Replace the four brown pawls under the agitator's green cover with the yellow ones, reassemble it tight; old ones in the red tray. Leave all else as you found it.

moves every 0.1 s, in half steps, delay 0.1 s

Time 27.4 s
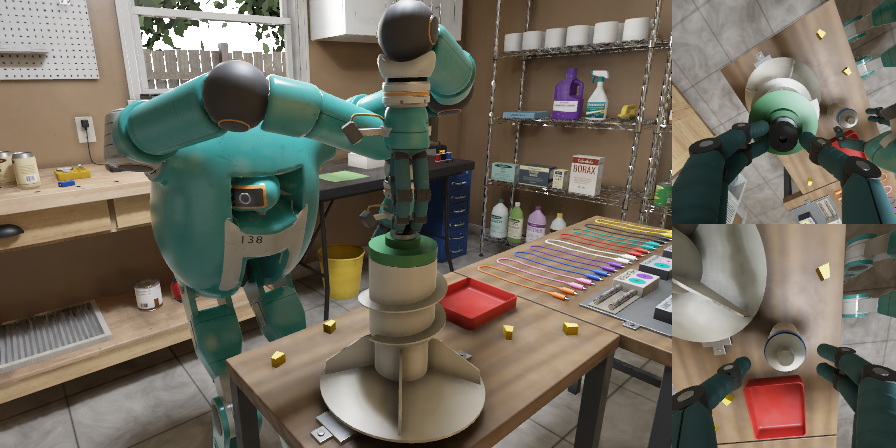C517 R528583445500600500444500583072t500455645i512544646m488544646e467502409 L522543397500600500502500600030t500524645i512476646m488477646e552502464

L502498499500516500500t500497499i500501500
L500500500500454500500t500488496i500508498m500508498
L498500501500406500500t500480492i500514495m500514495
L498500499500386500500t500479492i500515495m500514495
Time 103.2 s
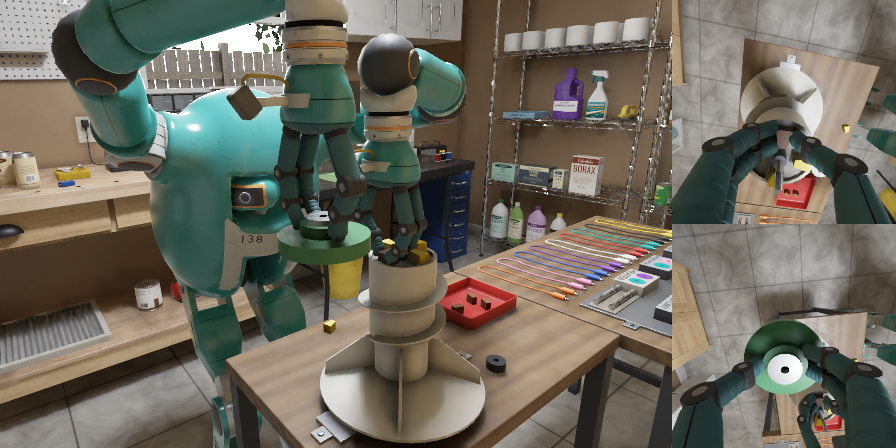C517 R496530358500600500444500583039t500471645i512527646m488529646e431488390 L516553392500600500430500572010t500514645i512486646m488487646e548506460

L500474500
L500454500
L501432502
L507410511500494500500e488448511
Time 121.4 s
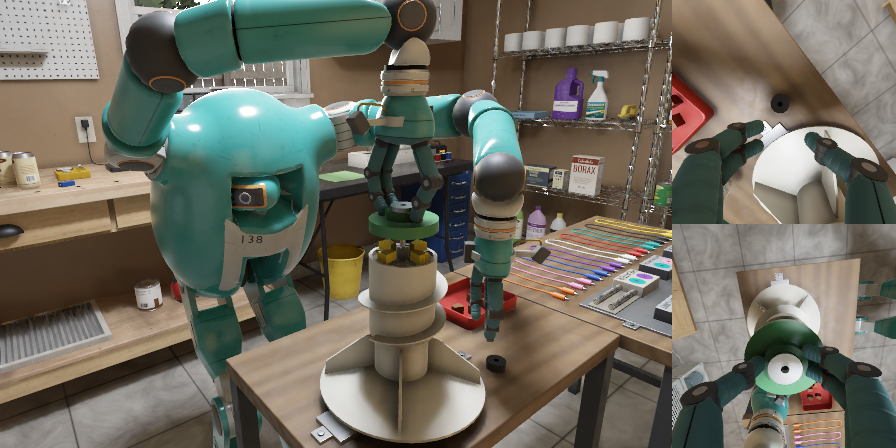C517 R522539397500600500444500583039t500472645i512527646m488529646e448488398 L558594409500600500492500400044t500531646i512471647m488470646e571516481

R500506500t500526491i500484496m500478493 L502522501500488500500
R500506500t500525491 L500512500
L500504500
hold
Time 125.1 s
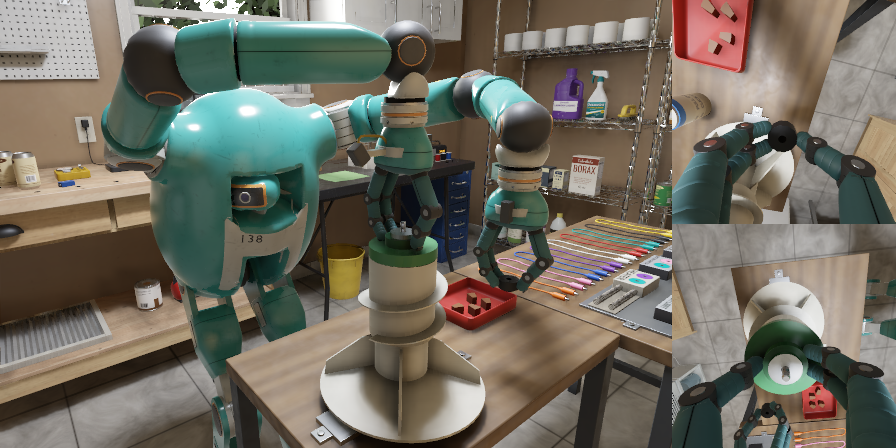C517 R522548397500600500444500583045t500469645i512529647m488532646e447492396 L568568411500600500583499444024t500521645i512479646m488481647e571503486

R500488500t500495500i500507500m500504500 L512394505501412502500e485442504
R500474500t500496501i500505500m500502500 L514396505502414501500i500503499m500504499
R500468500 L514398505502418499500t500495498
R501478502 L509418504500434500500t500496498i500502499m500503499
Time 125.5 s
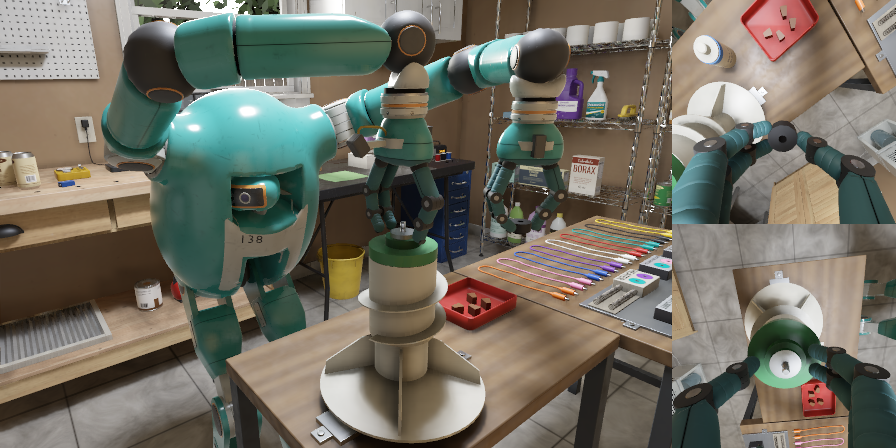C517 R522544397500600500444500583053t500464645i512535647m488535646e448491397 L570548412500600500600500499024t500521646i512479646m488481647e569494487

L505446503500452500500t500497499i500501500
R500500500 L504472501502474499500i500502499
Lt500495499i500503499m500504499
L499500498500500500500i500504499
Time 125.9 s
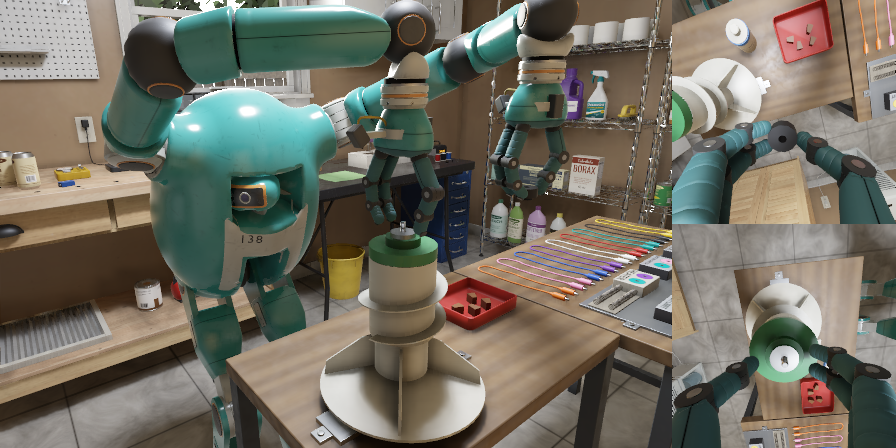C517 R522542397500600500444500583054t500464646i512535646m488535646e448490397 L571537413500600500596500529025t500521646i512479646m488481647e566488487

hold
R501496502t500496500i500504500m500504500
R501476512t500491500i500509500m500509500 Li500503500
R504460532e505470519 Lt500496499
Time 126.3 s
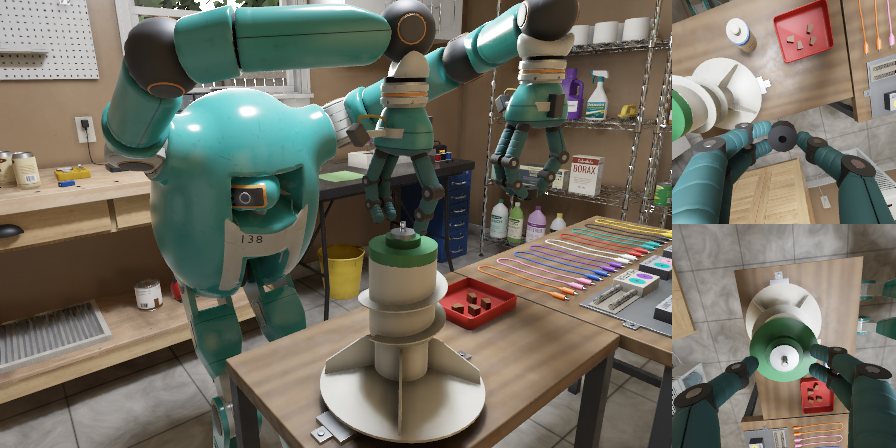C517 R522540398500600500444500583060t500461646i512538647m488538646e448489398 L571537412500600500596500529024t500521646i512479646m488481647e566488487

R509472568
R513498598 Lt500497499i500502499m500503499
R515530604
R512556594
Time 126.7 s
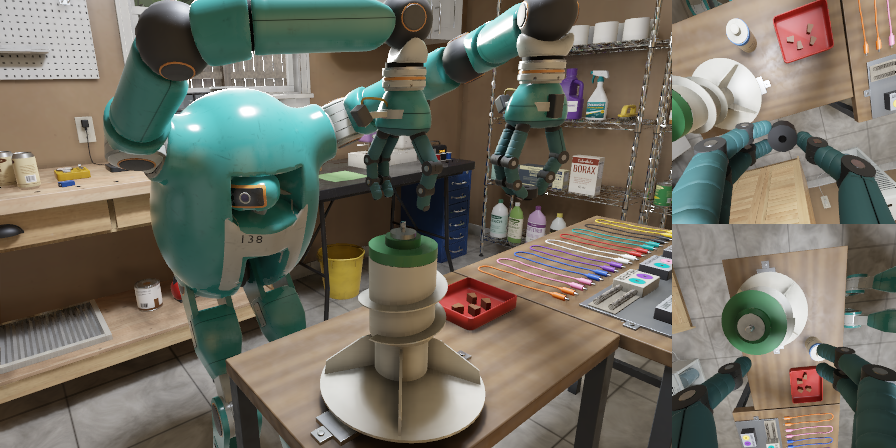C517 R524538414500600500444500583071t500455646i512543646m488543646e450485402 L571537412500600500596500528025t500521646i512479647m488481647e566488487

R509578582
R508590572 L496500499500498500500
R508596562 L468498490500488500500
R507600558 L437496479500478500500
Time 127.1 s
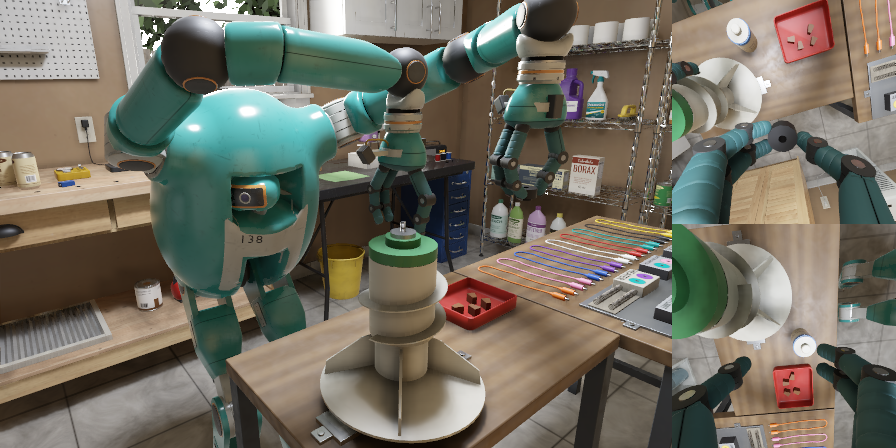C517 R527559433500600500444500583071t500455646i512544646m488544646e458491405 L568537412500600500595500532025t500521646i512479646m488481647e565488486

R504600555 L409496470499468498500t500496499
R505596552 L391496464499462498500
R504578538 L385496462500460500500
R502556524 L387496461501458502500i500503500m500504499
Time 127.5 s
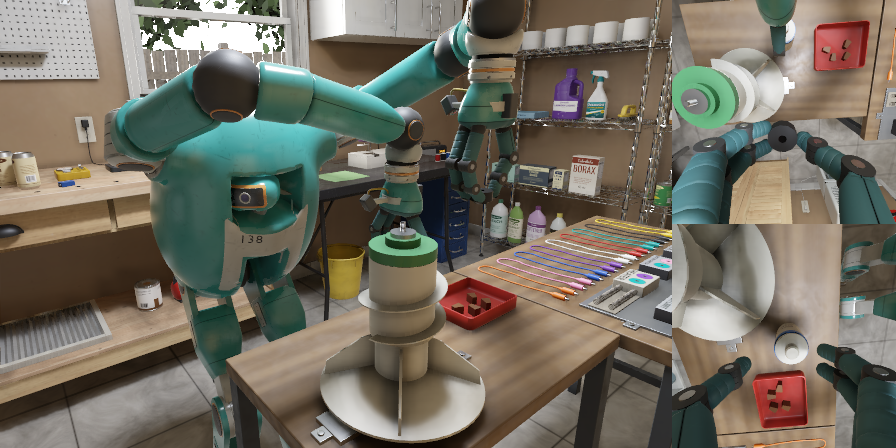C517 R528579443500600500444500583071t500455646i512544646m488544646e465500408 L546537404500600500583500556025t500521646i512478646m488481647e558484478

R501530510 L391496464500460500500
R501510502 L401496468500464500500m500503499
L428498477500474500500i500502499
L457502486501484502500
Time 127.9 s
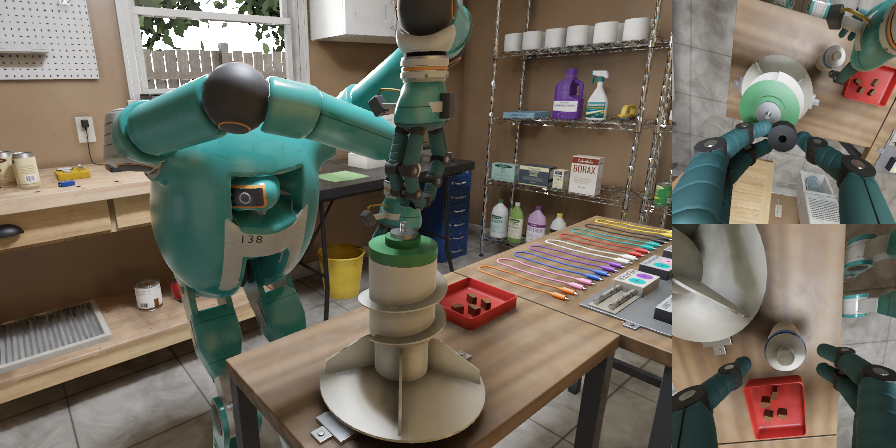C517 R528583445500600500444500583071t500455646i512544646m488544646e467503409 L526536398501600500567499574025t500521646i512479647m488481647e549482471

L484506494t500497499
L495508497498498501500
hold
Lt500496499
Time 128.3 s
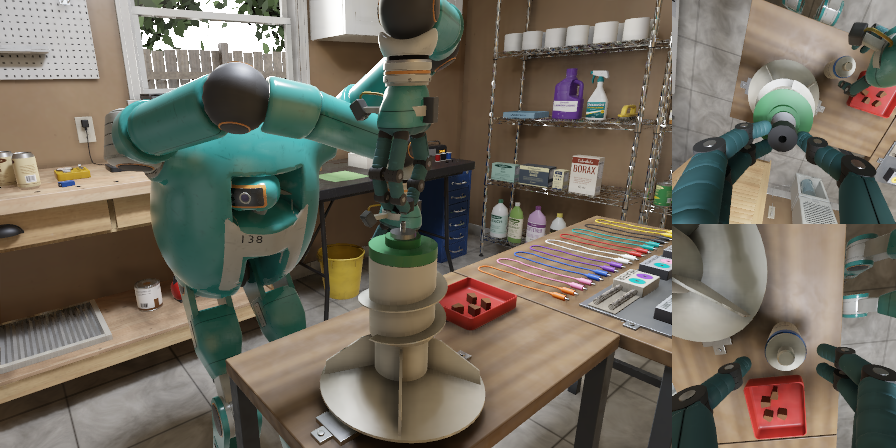C517 R528583445500600500444500583071t500455646i512544646m488544646e467503409 L522537397500600500563500578025t500521646i512479646m488481647e545482468

hold
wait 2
L502506499e498496501
L502512499
L500512500
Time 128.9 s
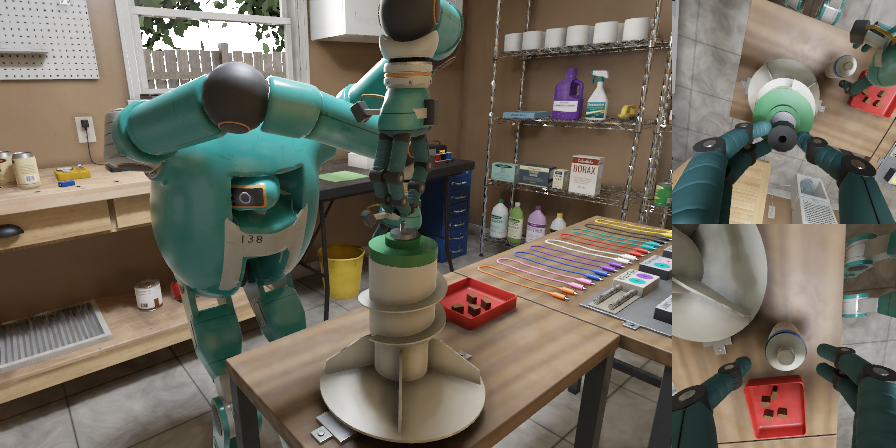C517 R528583445500600500444500583071t500455646i512544646m488544646e466503409 L523538397500600500563500578025t500521646i512478646m488481647e546482469

L500510500
L500508500
L501508502
L501508502
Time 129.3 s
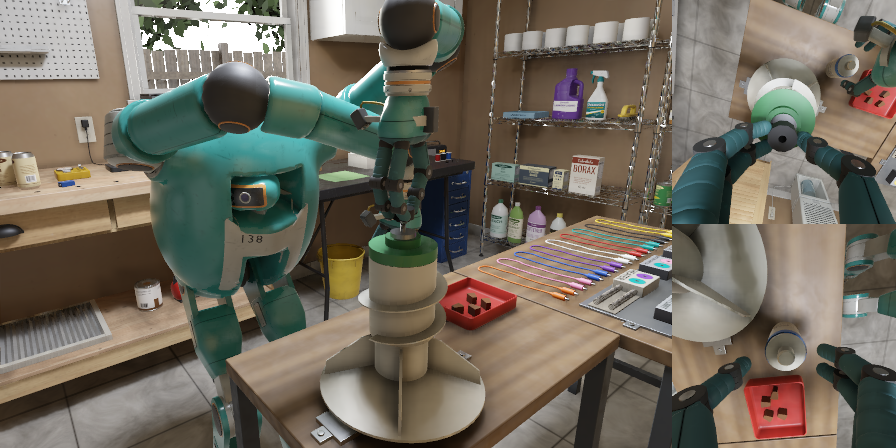C517 R528583445500600500444500583071t500455646i512544646m488544646e467503409 L523540397500600500563500578025t500521646i512478646m488481647e546483469

L500508500
hold
hold
hold
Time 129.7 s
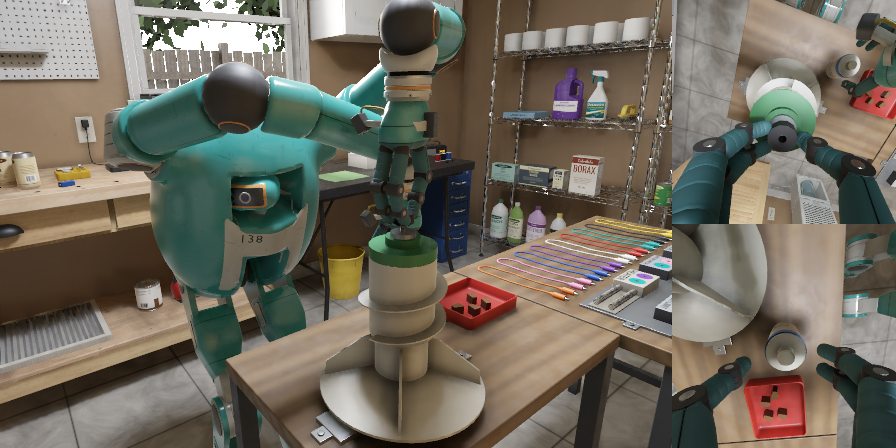C517 R528583445500600500444500583071t500455646i512544646m488544646e467503409 L523541397500600500563500578025t500521646i512478646m488481647e546483468

L500504500
L500508500
L500508500
L500506500500508500500
L500504500500550500500
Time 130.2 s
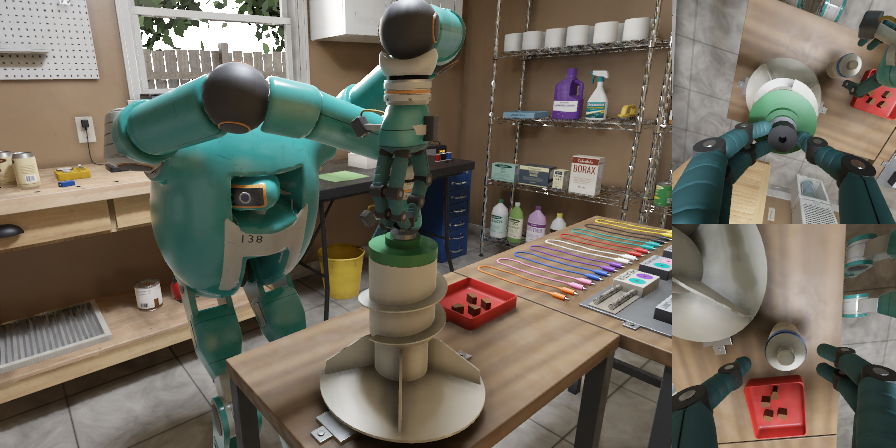C517 R528583445500600500444500583071t500455646i512544646m488544646e467503409 L523543397500600500563500578025t500521646i512479646m488481647e547483468

L501502498500594500500
R500500500 L501502498500614500500t500495498i500503499m500504499
L501502498500618500500t500494498i500504499
L499502498500618500500m500505499
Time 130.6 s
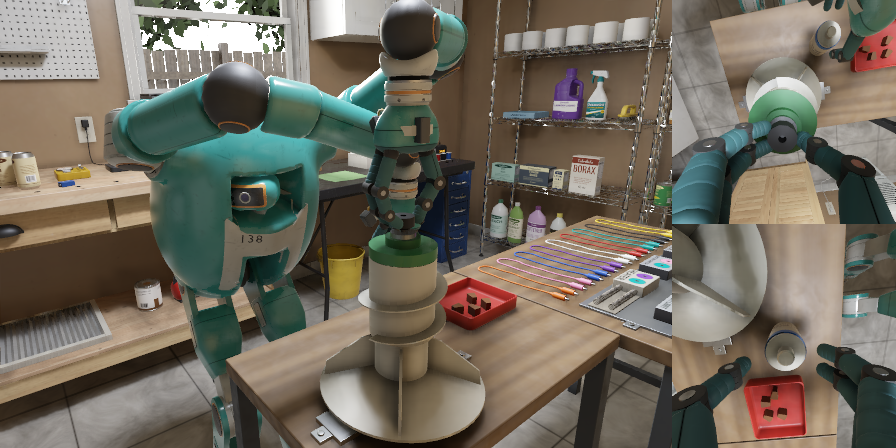C517 R528583445500600500444500583071t500455646i512544646m488544646e467503409 L523543396500600499598500519024t500521645i512478646m488481647e549488467

L499502498500618500500i500505499
L499502498500618500500
L499502498500618500500i500504499
L499502498500618500500i500505499m500506498e499506496
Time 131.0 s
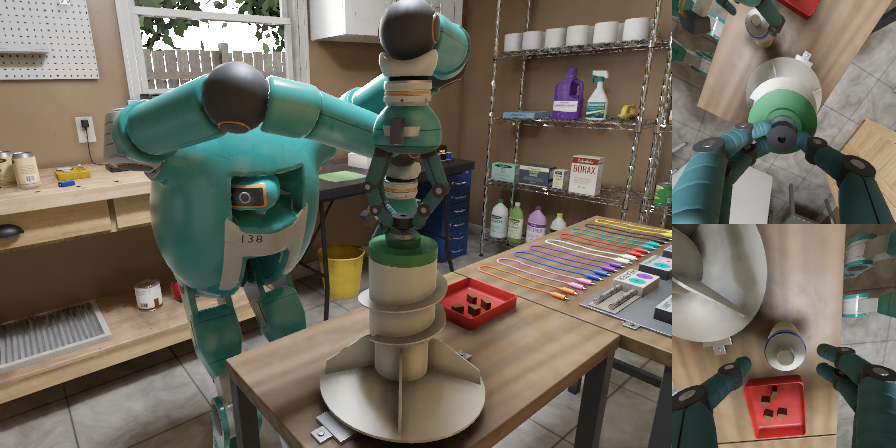C517 R528583445500600500444500583071t500455646i512544646m488544646e467503409 L522543396500600500576500435024t500520645i512478646m488481647e549492466

L499500498500618500500t500494498
L499500498500618500500
L499500498498618501500
L500500500498618501500m500507498
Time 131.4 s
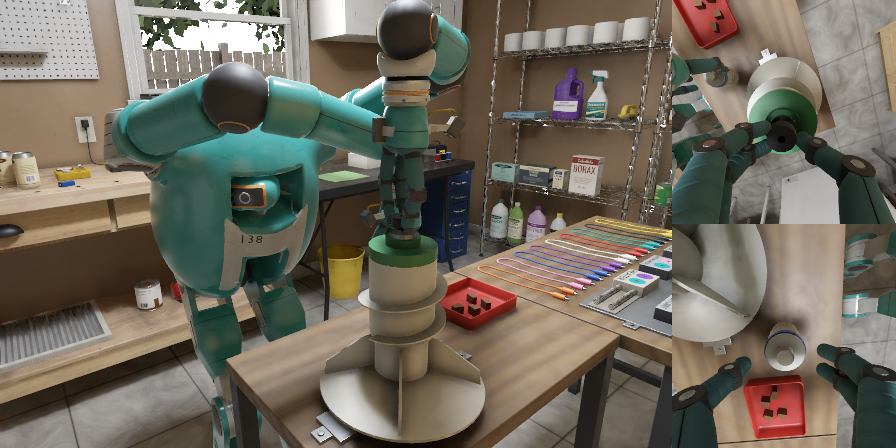C517 R528583445500600500444500583071t500455646i512544646m488544646e466503409 L522543396500600500496500400024t500520645i512478646m488480647e550494465

L500500500500618500500
L502500499500618500500
L502500499498618501500
L502498499498618501500
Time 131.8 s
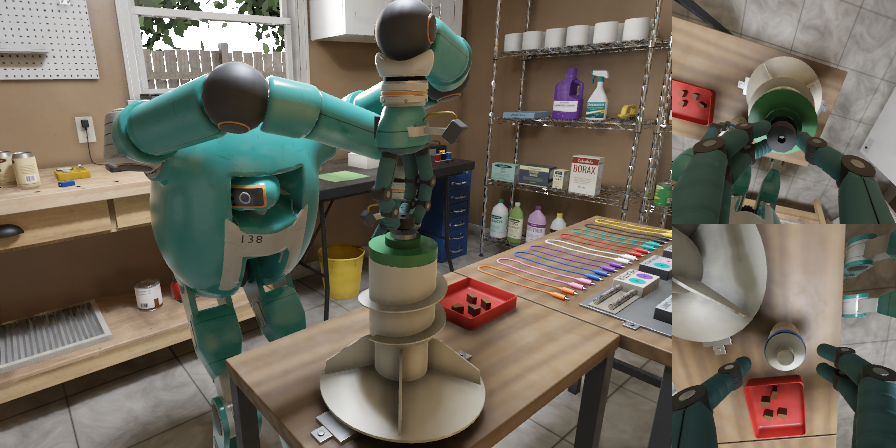C517 R528583445500600500444500583071t500455646i512544646m488544646e466503409 L521543397500600501420500440024t500520645i512479646m488480647e551497465

L502500499500618500500
L502500499500620500500
L501498498499620502500e502502501
L502500499499618502500m500505498
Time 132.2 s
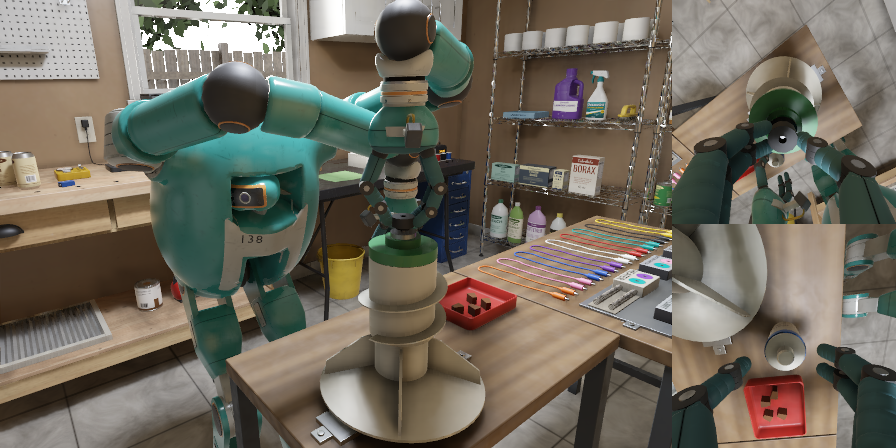C517 R528583445500600500444500583071t500455646i512544646m488544646e466502409 L522543397500600500403500526024t500521645i512479646m488481646e552499465

L502500499500618500500
L501500498500618500500t500494498i500503499m500504499
L501500498500618500500t500495498i500502499m500503499
L502500499500618500500t500498500i500501500m500501500
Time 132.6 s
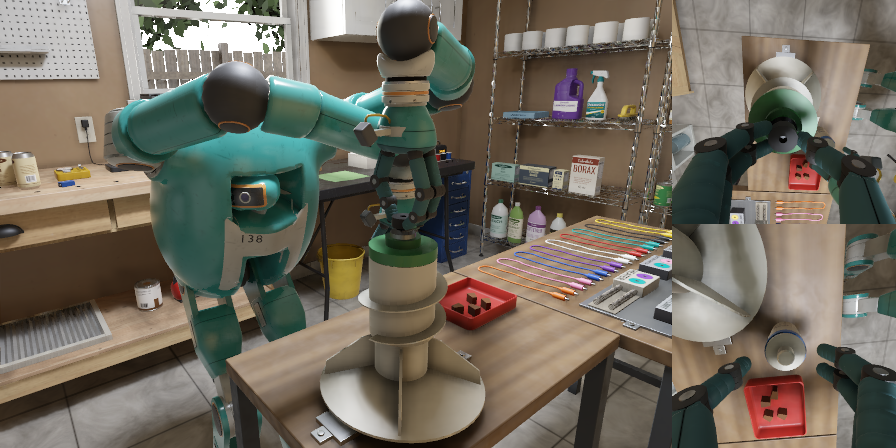C517 R528583445500600500444500583071t500455646i512544646m488544646e467502409 L522543397500600500449500586024t500521645i512480646m488482646e552500464

L502500499501610502500t500501500i500499500m500499500
L500500500501570502500t500502500i500498500m500498500
L500500500500524500500t500503500i500497500m500497500
Lt500504500i500496500m500495500
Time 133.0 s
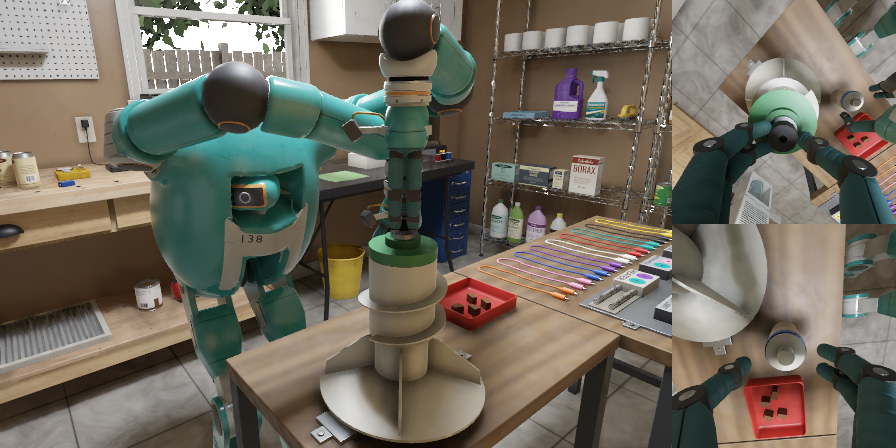C517 R528583445500600500444500583071t500455646i512544646m488544646e467502409 L522543397500600500521500598027t500523646i512478646m488480646e552502464

Lt500504500i500496500m500494500
hold
L500500500500492500500
L498498501500450500500
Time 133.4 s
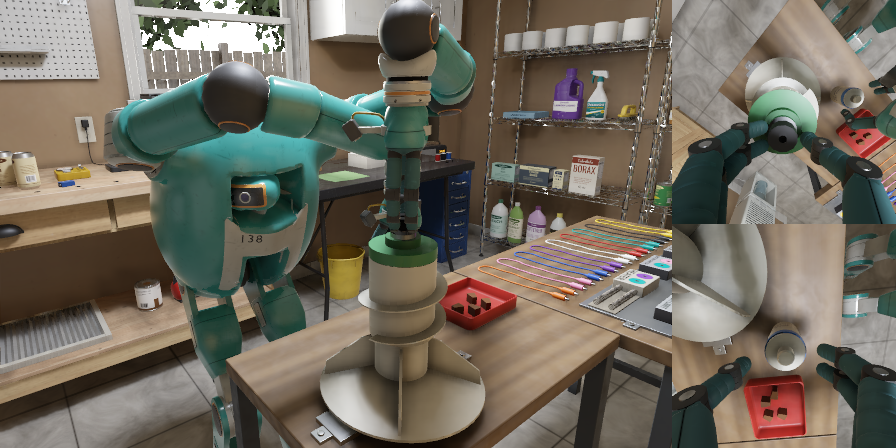C517 R528583445500600500444500583071t500455646i512544646m488544646e467502409 L522543397500600500521500598036t500527646i512474646m488475646e552502464

L498498501500406500500
L498498501500386500500
L498500499499382498500e499486502
L498500499499382498500
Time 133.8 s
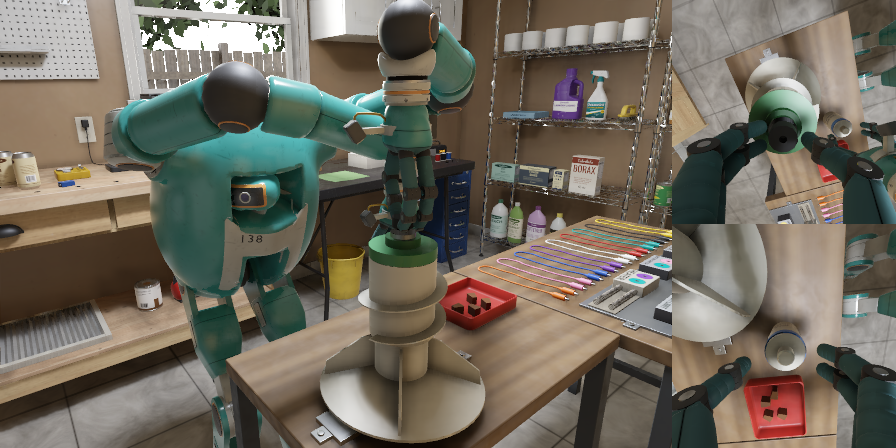C517 R528583445500600500444500583071t500455646i512544646m488544646e466502409 L522543397500600500454500589037t500527646i512474646m488474646e552500464

L498500499500382500500
L499500498500382500500
L499500498500382500500
L498500499500382500500
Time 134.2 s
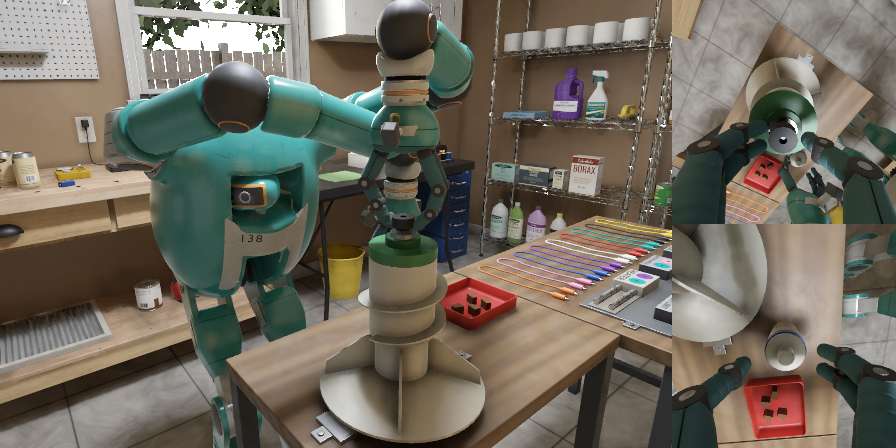C517 R528583445500600500444500583071t500455646i512544646m488544646e467502409 L522543397500600500402500519037t500527646i512473646m488474646e551498464

L499500498500382500500e497486503
L501500498500382500500
L501500498499382498500
L501500498500382500500
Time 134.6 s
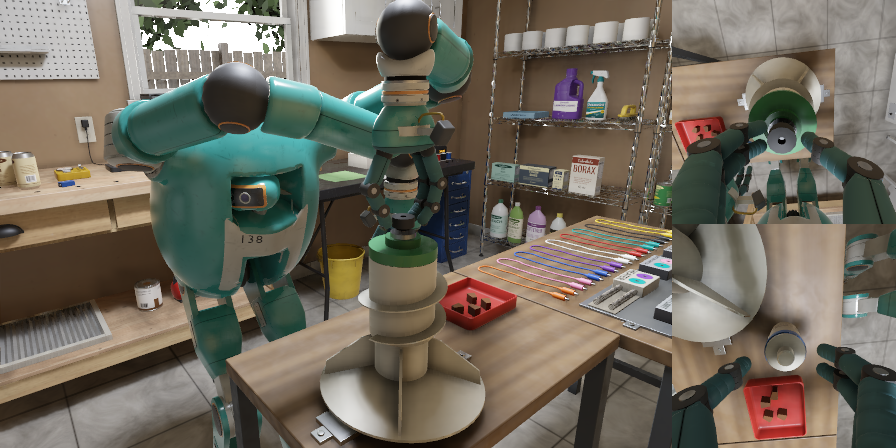C517 R528583445500600500444500583071t500455646i512544646m488544646e467503409 L522543396500600500417500444037t500527646i512473646m488474646e551496465

L501500498500382500500
L502500499502382499500
L500500500502382499500
L502500499500382500500e495480503
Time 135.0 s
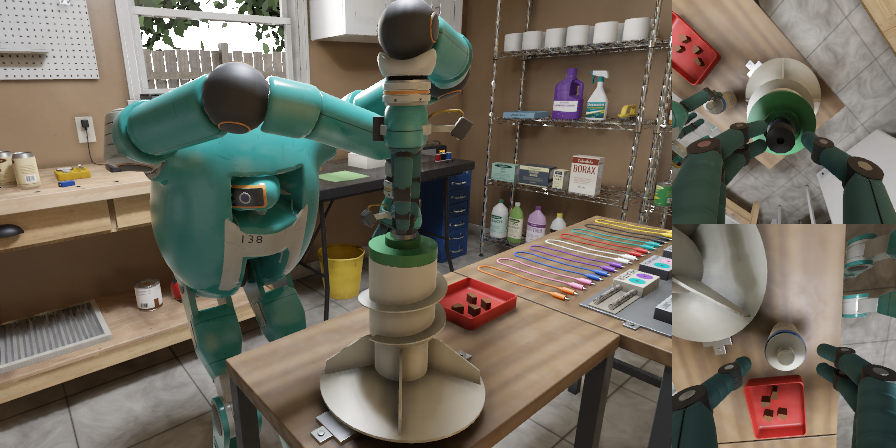C517 R528583445500600500444500583071t500455646i512544646m488544646e467503409 L522543396500600500503500400037t500527646i512473646m488474646e550494465

L502500499499382498500
L502500501499382498500
L502500501500382500500
L502500501500382500500
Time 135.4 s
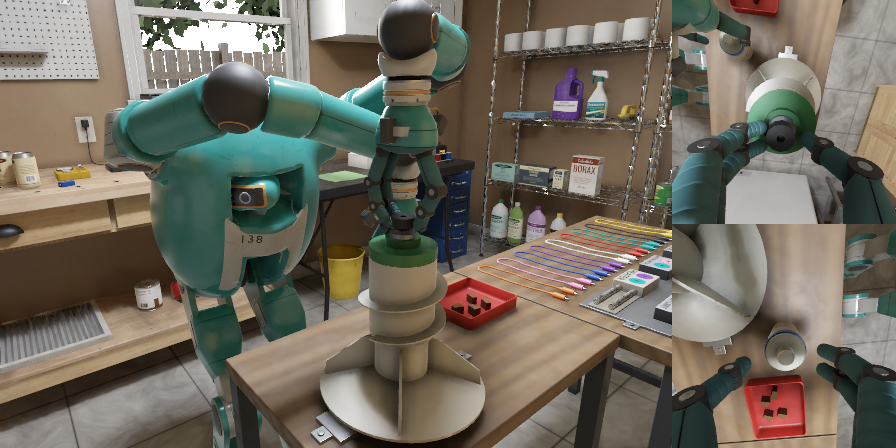C517 R528583445500600500444500583071t500455646i512544646m488544646e466503409 L522543396500600500572500431037t500527646i512473646m488474646e549490466

L501498502500382500500
L501498504500382500500
L501500504500382500500t500495500i500504500m500504500
L499500502500382500500i500505500m500505500
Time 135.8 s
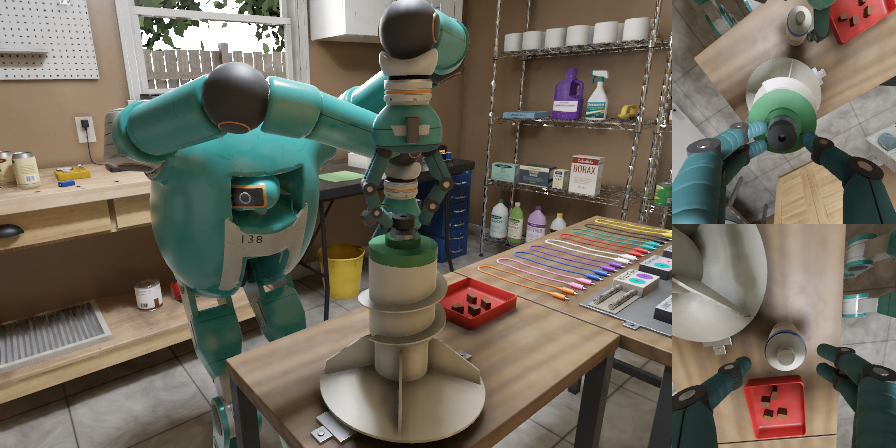C517 R528583445500600500444500583071t500455646i512544646m488544646e466503409 L523543396500600500597500525037t500527646i512474646m488474646e548487468

L499500502502390499500t500494500
L498500501500432500500i500505500m500504500
L500500500500484500500t500491497i500506498m500506498e497492503
L502500499500546500500t500482493i500512496m500512496
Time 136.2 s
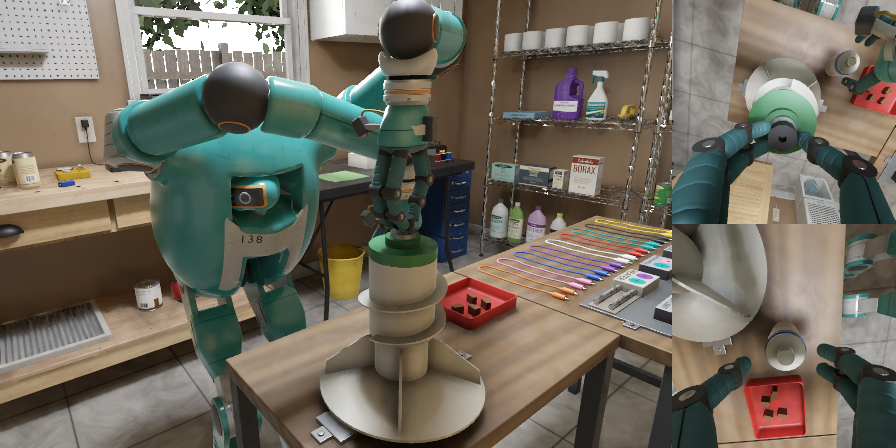C517 R528583445500600500444500583071t500455646i512544646m488544646e466503409 L522543397500600500564500577027t500522646i512478646m488478646e547484468

L501500498500596500500t500481492i500514495m500513495
L501500498501616502500t500484494i500513496m500511497
L499500496501618502500t500489496i500509497m500507498
L499500496498616501500t500491497i500509498
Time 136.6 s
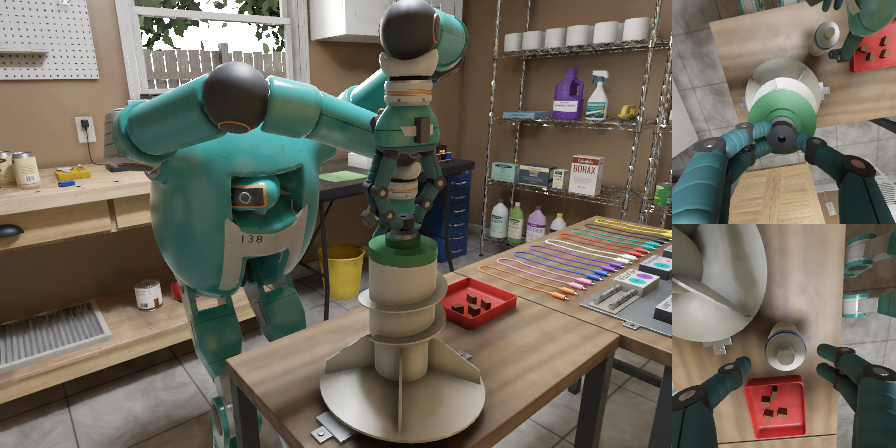C517 R528583445500600500444500583071t500455646i512544646m488544646e466503409 L523543397500600500596500529022t500519645i512479646m488481646e548487467

L499500498498618501500i500508498m500506498
L499500498500618500500
L499500498500618500500t500492498m500506499
L499500498500620500500i500508498e501510498
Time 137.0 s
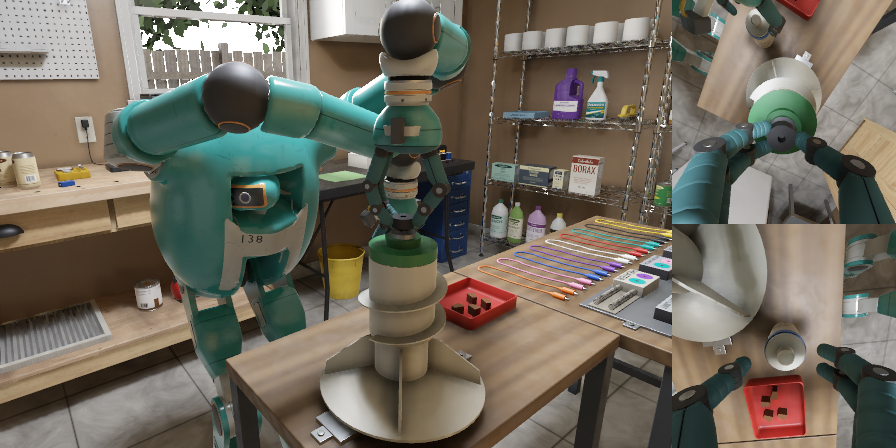C517 R528583445500600500444500583071t500455646i512544646m488544646e466503409 L522543396500600500576500435023t500520645i512479646m488480646e549492466

L499500498500618500500
L499500498500618500500t500492497i500509497m500507498
L500500500498618501500i500508498m500506498
L500500500498620501500t500494498i500507498m500505498
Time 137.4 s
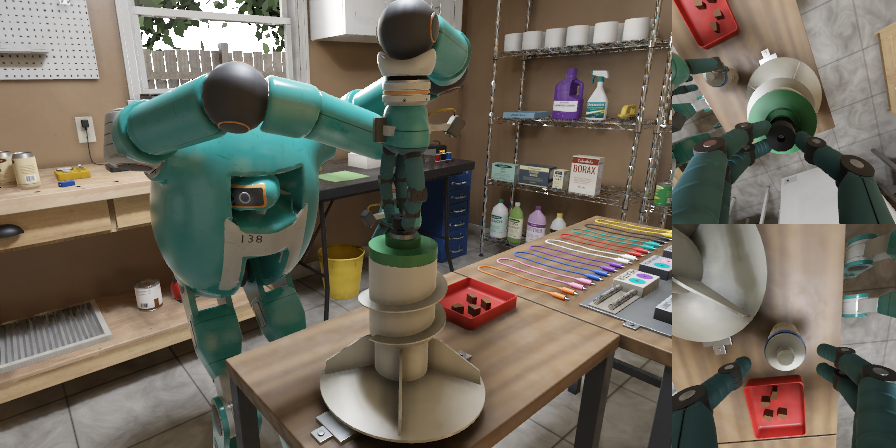C517 R528583445500600500444500583071t500455646i512544646m488544646e467503409 L522543396500600500497500400023t500519645i512478647m488480646e550494465

L500500500500620500500t500495498i500506498
L500500500500618500500t500496498
L500500500500618500500t500495498e501508498
L502500499498618501500t500493498i500508498m500506499
